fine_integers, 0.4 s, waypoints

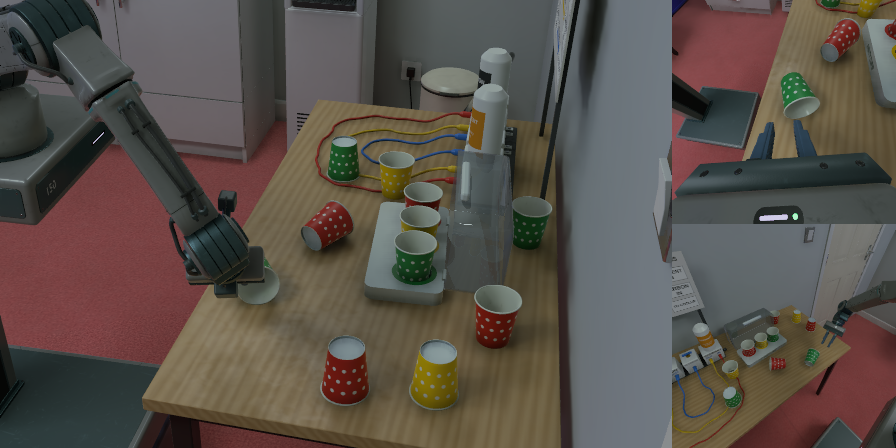R 530 -196 93, -13 67 -73, 98 22 2, 27. Base. Camera 857 -1207 856, -13 84 -53, 99 17 2
53004,-19624,9257,-15483,-19524,-6411,2693,0,0,0

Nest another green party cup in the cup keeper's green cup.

52214,-14805,4081,-15239,-19663,-6324,2693,0,0,0
